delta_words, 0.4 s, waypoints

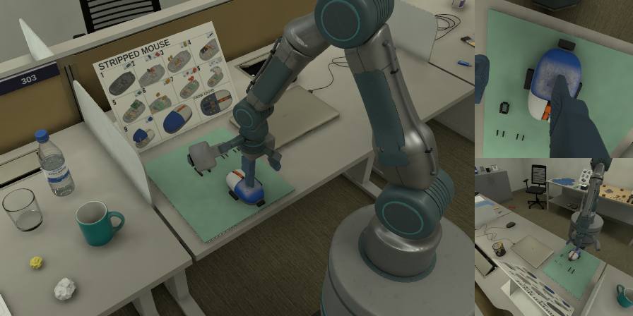R 13 921 884, -3 100 3, -81 -1 -59, 75. Base. Camera 981, -2 69 73, 100 3 0

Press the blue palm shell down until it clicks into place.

R left 1 up 20 tipright 1 B500500500
